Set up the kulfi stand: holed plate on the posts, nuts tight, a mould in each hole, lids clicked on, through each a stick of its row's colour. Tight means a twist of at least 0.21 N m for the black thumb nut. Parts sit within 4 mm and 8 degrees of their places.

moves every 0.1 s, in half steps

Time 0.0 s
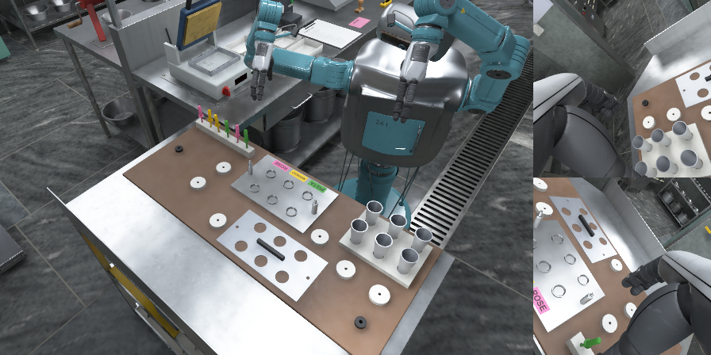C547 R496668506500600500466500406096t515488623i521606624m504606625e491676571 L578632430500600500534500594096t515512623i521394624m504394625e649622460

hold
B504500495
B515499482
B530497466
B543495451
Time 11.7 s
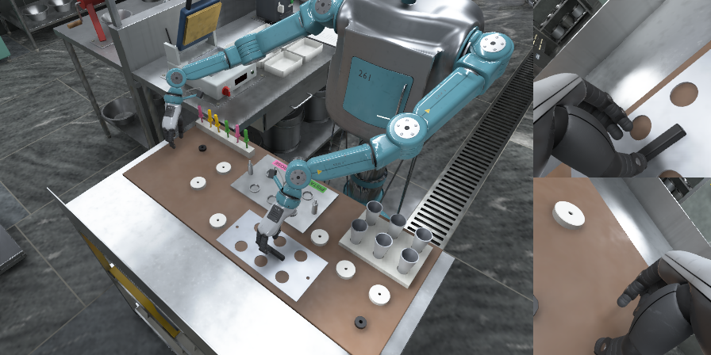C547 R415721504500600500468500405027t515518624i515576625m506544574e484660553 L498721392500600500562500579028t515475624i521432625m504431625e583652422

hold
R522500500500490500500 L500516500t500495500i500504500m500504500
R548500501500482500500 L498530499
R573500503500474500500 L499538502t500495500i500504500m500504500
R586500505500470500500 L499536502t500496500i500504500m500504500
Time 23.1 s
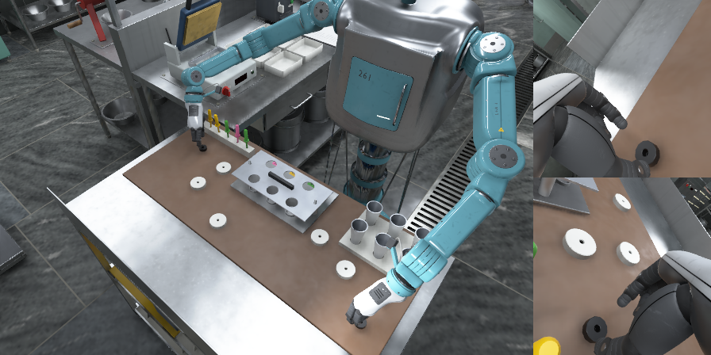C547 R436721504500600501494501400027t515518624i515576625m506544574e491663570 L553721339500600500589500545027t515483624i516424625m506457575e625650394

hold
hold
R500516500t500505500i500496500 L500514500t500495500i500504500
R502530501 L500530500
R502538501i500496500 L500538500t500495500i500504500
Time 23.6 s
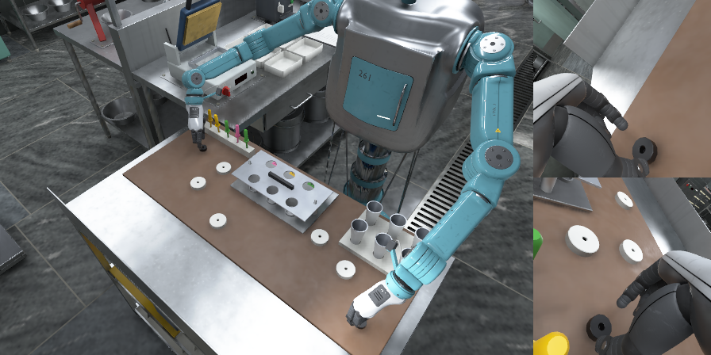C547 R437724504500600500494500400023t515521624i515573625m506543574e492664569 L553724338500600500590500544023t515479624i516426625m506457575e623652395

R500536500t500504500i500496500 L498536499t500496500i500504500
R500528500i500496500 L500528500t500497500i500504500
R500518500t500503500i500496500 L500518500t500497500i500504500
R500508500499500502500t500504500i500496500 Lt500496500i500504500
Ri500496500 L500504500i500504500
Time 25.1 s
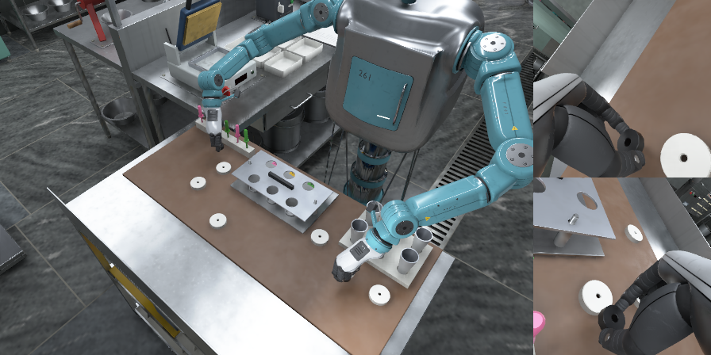C547 R456717490500600500496500400012t516528624i516566625m506544567e493663573 L546720368500600499589501545011t515472624i515435625m506456568e635648392

R578474441498496499500t501518495m500500497 L475476606i503517494m500500497
R578474441 L475478606501498498500
R578474441500498500500m500501498 L476478604t501483495m500500497e478508504
R574476443500496500500 L475478606e469508506
R558492457 L476478604e463512509
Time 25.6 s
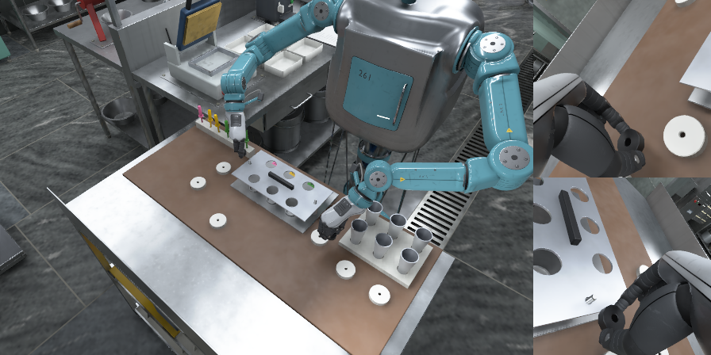C547 R477710474500600500499500400012t515528624i516566625m506544564e493668567 L540714396500600500589500546011t515472624i516435625m507456564e632650393

R539506471498498499500 L475476606m500499499e458514513
R519508486t502515496i502485496m500501499 L475478606500498500500e448514516
R505504496t501509498i500491498 L476480601
R500502500t501507499i500493499 L481496579
L486508553
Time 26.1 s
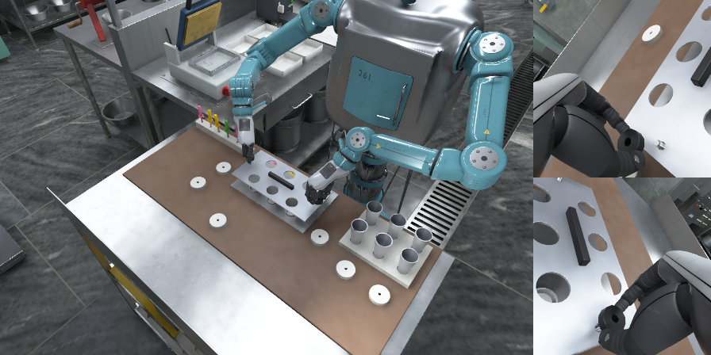C547 R482711470500600500500500400014t515527624i515567625m506546563e495671564 L534710422500600499588500547012t515472624i516435625m507455563e619655397

L494510527
hold
hold
hold
R499502502501500503500 L500502500
R499504502498500506500 L502506501497500501500
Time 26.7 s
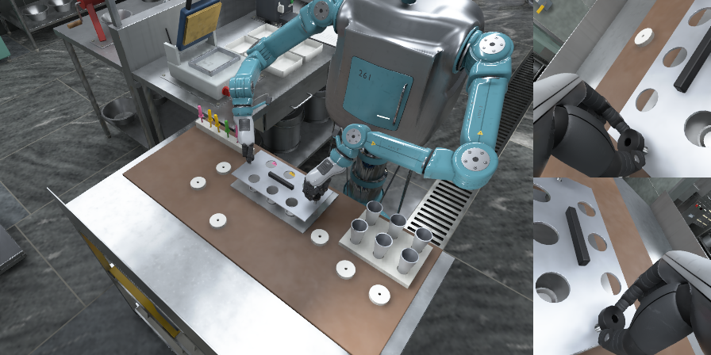C547 R482711470499600500500500400014t515527624i515567625m506546562e495671564 L533711426500600500588500547012t515472624i516435625m507455563e617656399

R499506502498500506500 L502508501494500501500
R499508502 L502510501
R500510500 L500510500
R500512500 L500510500
R500512500 L500510500
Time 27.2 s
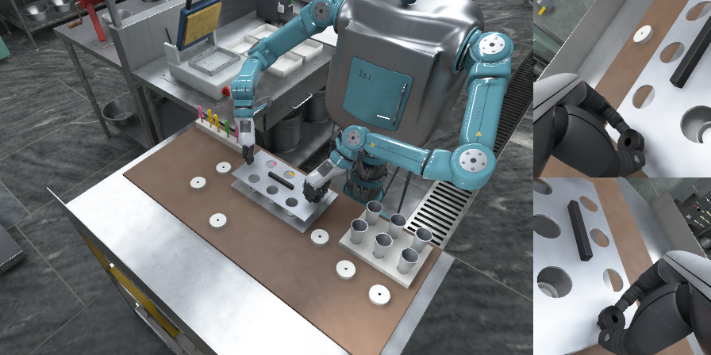C547 R482713470497600499500499400014t515527624i515567625m506546562e496671565 L533713426500600497588502547012t515472624i516435625m507455563e617658400

R500512500 L500512500
R500508500
L500504500
Rt500509498i502489497
Rt500511497i502487496
Rt500513496i502485495
R500502500501500498500t500506498i501493498 L500502500503500499500t500491498i501509498
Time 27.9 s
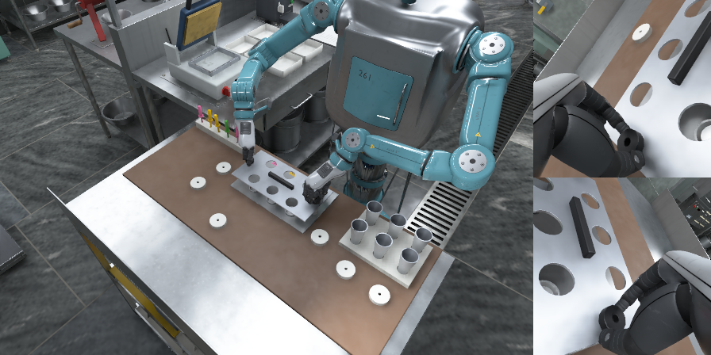C547 R482715470497600499500499400013t515528624i515567625m506546562e496672565 L533715426499600497588502547011t515472624i516435625m507455563e618659400

R500502500502500494500t500499500i500500501 L500502500506500499500t500499500i500500501
R501502498502500494500i500501500 L499502497t500501500i500499500
R503504499t500498500i500502500 L499502497503500499500t500502500i500499500
R512504489t500498500i500502500 L496502485t500502500i500498500
R528502473t501497500i501503500 L488502463t500502500i500497500
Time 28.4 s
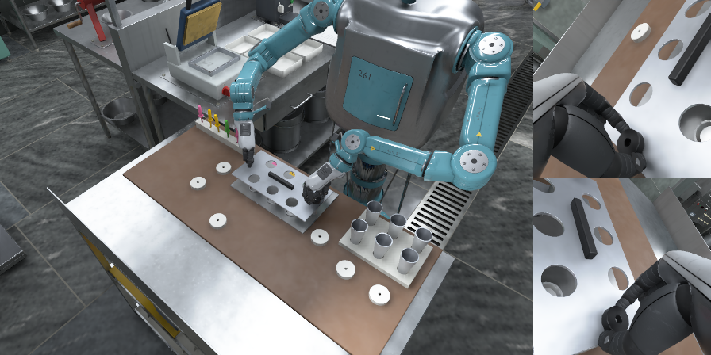C547 R483716470500600500500500400018t514524624i515569625m506546562e496672563 L533715425500600500588500547016t515475624i515432625m507455563e618658400

R529498457t501496500i500504500m500499504 L475502454t500503500
R511498447t501498500m500499506 L461500462e476486501
R483500453i500501500m500500506 L450498488t500496499
R460502471m500500506 L452498518t502494499
R452500497500500500500t496502500m500499505 L471498540t504494499
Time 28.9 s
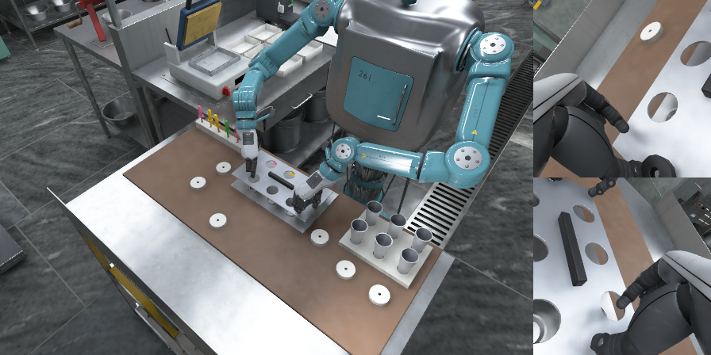C547 R484715458500600500500500400023t521521624i515573625m506545569e496676552 L524715419500600500588500547020t510478624i515430625m507455563e612656401

R454502525t493500500m500500502 L498500554t507497500
R473502547t492496500m500500502 L524502547t507502500
R503504557t495492501m500500502 L547504527t505506501
R530502542t499491501 L550502497t501508502
R547502517t502493501 L538502468t498509502e538488479
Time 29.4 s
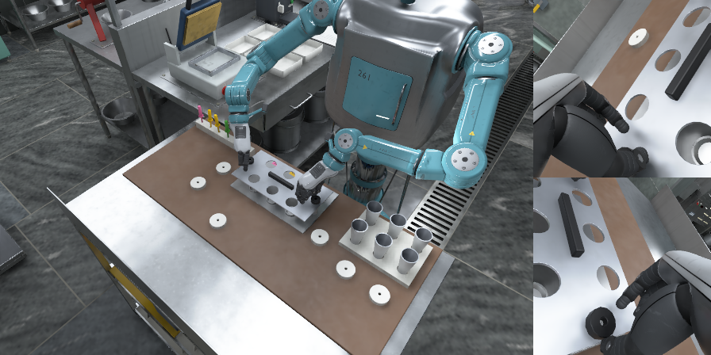C547 R480715468500600500500500400023t511520624i515573625m506544574e495673561 L529715427500600500588500547016t522473623i515430625m507455563e615659401

R544502488t503496500 L512502453t495507501
R529502464t503499500 L484502448t493503500
R505500453t503502500 L460500466t493497500
R478500457t502504500 L448500494t495492499
R459500475t499508500 L456498523t499490499
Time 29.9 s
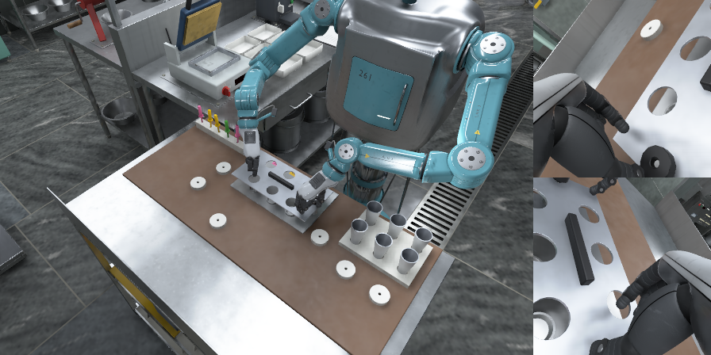C547 R486716460501600500500500400029t520515625i515573625m506544574e496676554 L526716418501600500588499547027t510485624i515430625m507455563e614656400

R448500502t495508500 L474498545t504491499
R454502529t492503500 L502500552t508495500
R474504553t492498500 L529502546t509501501e510508499
R507504555t495493500 L548504522t507506502e529504488
R537502539t499491501 L552504491t503510503e541498482
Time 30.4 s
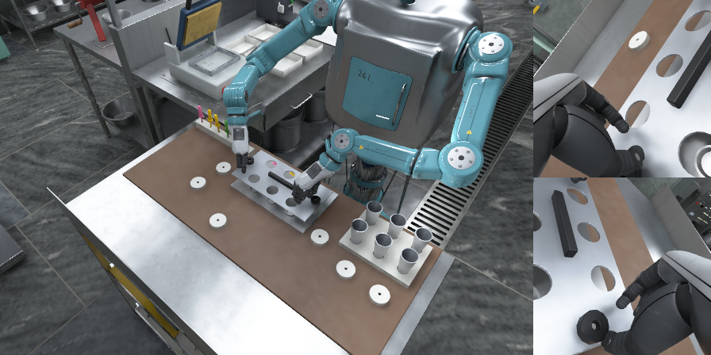C547 R478716466500600500500500400018t511525624i515573625m506544574e495673559 L527715427500600500588500547011t520469622i515430625m507455563e613658401

R545500511t501493501 L536504464t498511502
R544502481t504496501 L508504448t494509501
R527502460t504500500 L480502451t492504500
R502500451t505503500 L455500470t493497500
R475500459t503507499 L448498499t496493500
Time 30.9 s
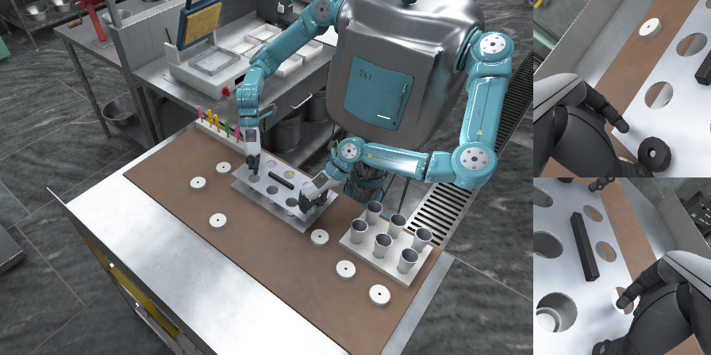C547 R487716462500600500500500400030t516514625i515573625m506544574e497676556 L528716418501600500588499547029t513487625i515430625m507455563e616656400

R454500479t500508499 L458498527t500490499
R450500507t495507499 L481498547t505491499
R457502536t493501500 L508500556t508495500e492508509
R482504553t492496500 L533502544t509502501
R512504554t495491501 L551504517t507508502
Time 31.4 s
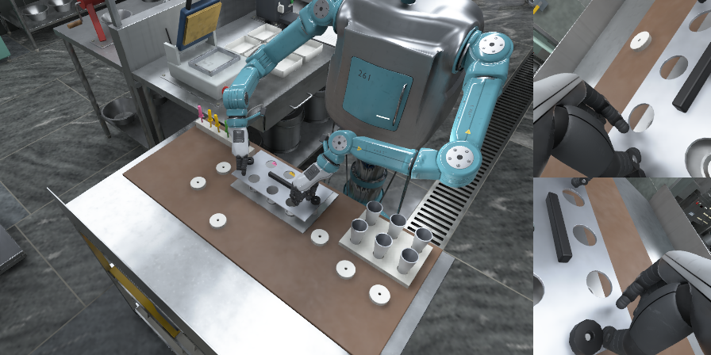C547 R478716464500600500500500400014t514529623i515573625m506544574e494673557 L525715426500600500588500547010t516468622i515430625m507455563e611657402

R537504534t499490502 L548506486t502511502
R549502506t503492502 L531504458t498511502
R542502477t505495501 L503502449t494508501
R522502457t505499500 L474502452t492502500
R493500452t503502500 L455500474t493496500
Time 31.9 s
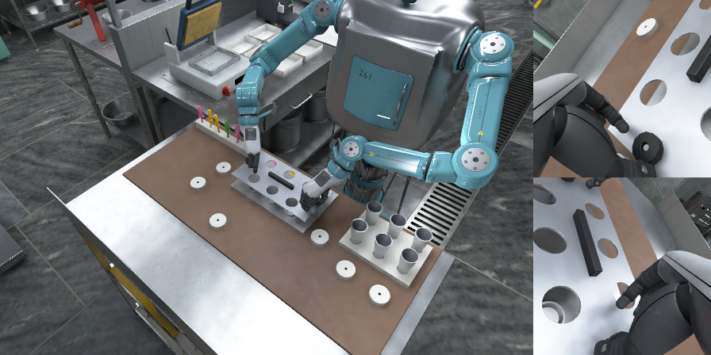C547 R487716464500600500500500400028t515515625i515573625m506544574e497675558 L530716419500600500588499547030t517488625i515430625m507455563e617657399

R468500462t501504500 L448498506t496491499e457494514
R454500486t498505500 L462498532t500490499
R448502516t494504499 L484498552t505491499
R461504541t492500500 L512500554t508496500
R488504557t492494500 L538504540t509503502
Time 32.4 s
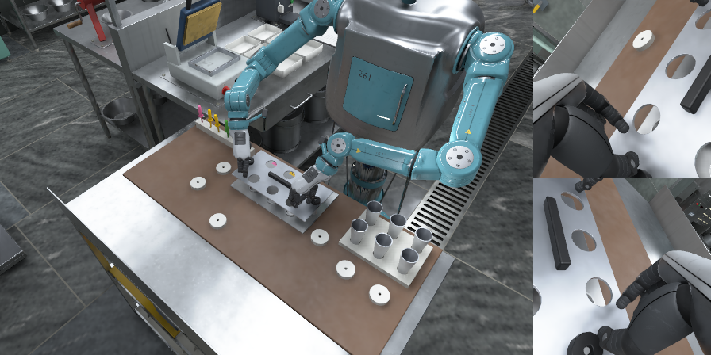C547 R478716461500600500500500400015t516529623i515573625m506544574e494674554 L523716425500600500588500547011t512469622i515430625m507455563e610657402

R519504551t496491501e510496550 L551506510t506508502
R543502529t499491501 L548504479t502511503
R547500498t502494501 L526502457t497511502
R538500472t503498501 L498502446t493507501
R516502455t504500500 L470502456t492501500e486484496
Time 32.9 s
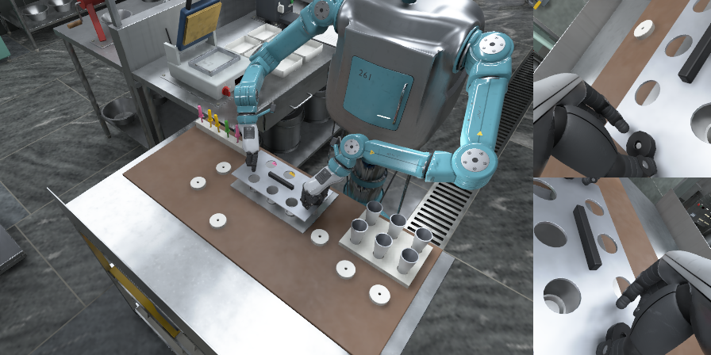C547 R486716466500600500500500400028t512515625i515573625m506544574e497675560 L531716421500600501588499547028t520486625i515430625m507455563e618657399

R489502452t503503500 L451500479t493494499
R466500465t501506499 L450498510t497489499
R449498490t498508499 L464498539t502489499
R451500520t494505499 L490498551t506492499
R464502546t492500500 L517500554t511497500
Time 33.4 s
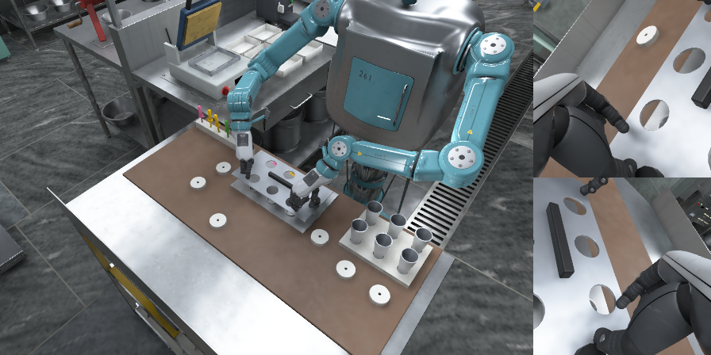C547 R480716459500600500500500400016t519527623i515573625m506544574e495675553 L523716422500600500588500547013t506471622i515430625m507455563e611657402

R494504556t493495501 L538502540t512504502
R524504550t497491502 L552506508t509511503
R533502534t500490502 L548504489t502513503e538496482
R521502519t504493501 L533504491t497513502
R505500511t504497500 L519504493t493515503
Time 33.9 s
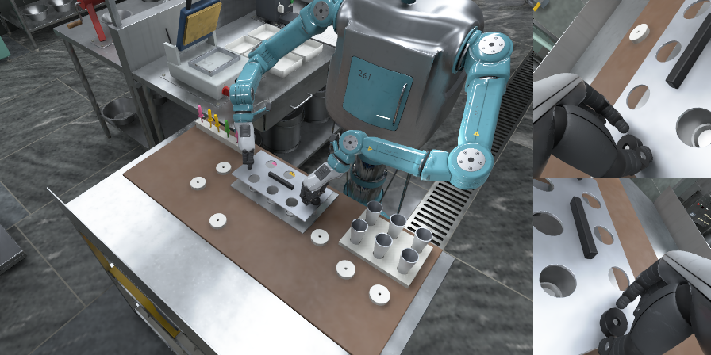C547 R482716469500600500500500400024t512519625i515573625m506544574e496673563 L532716426500600500588500547018t522476624i515430625m507455563e617658400

Rt503501500 L504500501t493506501
Lt496500500i500499500m500501505
Rt501502500 Li500498500m500502507
Lt499497500m500502507
Rt500499500i500502500 Li500498500m500500506
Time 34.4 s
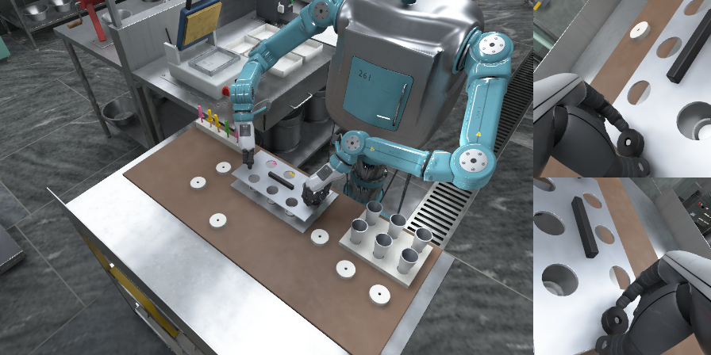C547 R482716470500600500500500400023t515520625i515573625m506544574e496672564 L533716426500600500588500547022t516480624i515428625m507457569e618658400

Lm500499504
Lm500499503
hold
R509500489
R526500472
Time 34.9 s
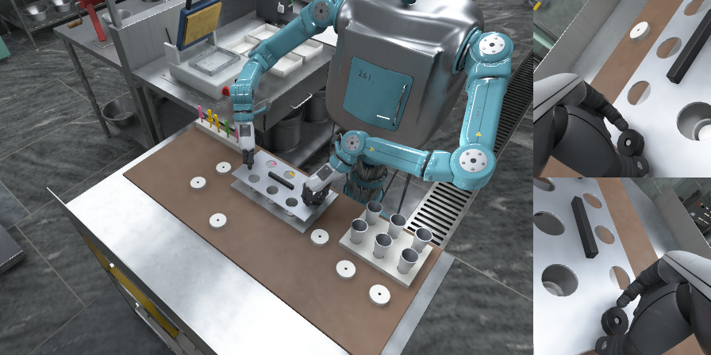C547 R483716469500600500500500400025t515519624i515575625m506544574e496673563 L533716426500600500588500547022t516479625i515427625m507457574e618658400

R527500456
R513500448
R489498452
R465500467t499506499
R451500491t496506499
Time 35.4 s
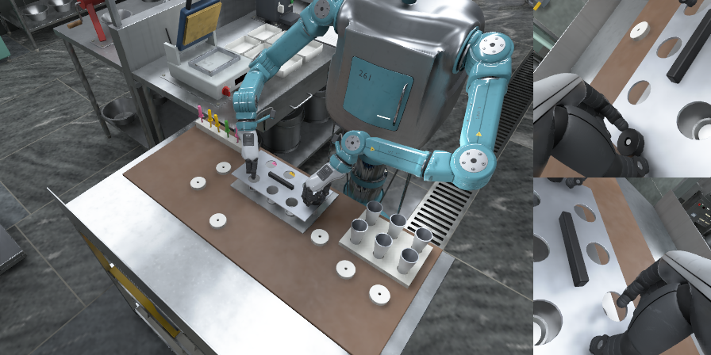C547 R484716458500600500500500400025t520519625i515575625m506544574e496676552 L533716426500600500588500547022t516479625i515427625m507457574e618658400

R451502523t494502499
R470502545t494498500
R498504554t495494501
R524504543t498492501
R542502523t501491501
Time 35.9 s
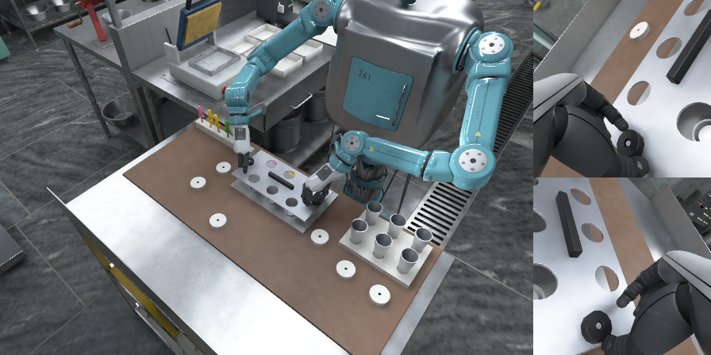C547 R480716466500600500500500400022t509522623i515575625m506544574e495673560 L533716426500600500588500547022t516479625i515427625m507457574e618658400

R545502497t505494501
R539502471t507498501
R516500455t506502501
R489498452t504506500
R465498467t501508500
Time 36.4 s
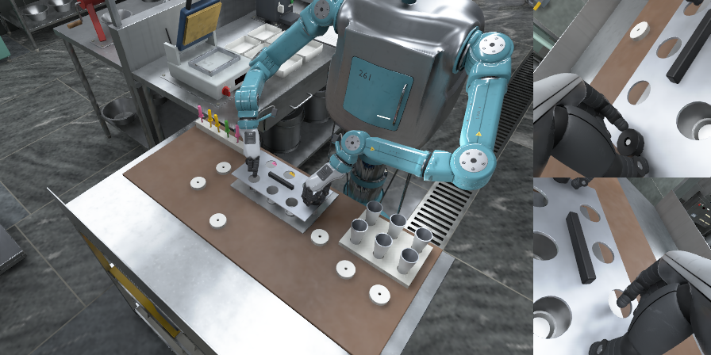C547 R486716460500600500500500400031t519513625i515575625m506544574e497676554 L533716426500600500588500547022t516479625i515427625m507457574e618658400

R451500494t497507499
R452500521t493506499
R468504544t491500500
R496506553t493495501
R523506549t495488502
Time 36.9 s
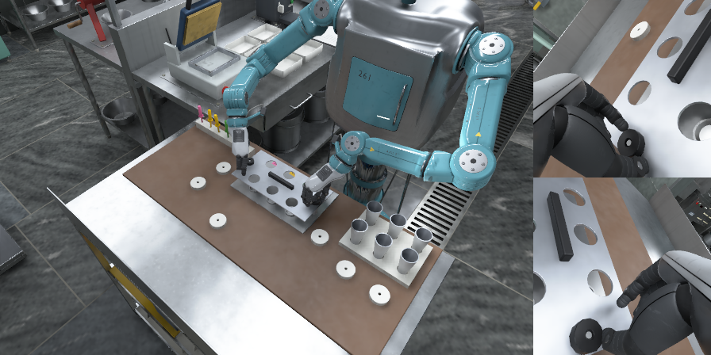C547 R478716464500600499500499400015t513530623i515575625m506544574e495673557 L533716425500600500588500547022t516479625i515427625m507457574e618658399

R532506538t499487502
R524506533t505481503
R516508527t507476504
Rt513472504
Rt512484501
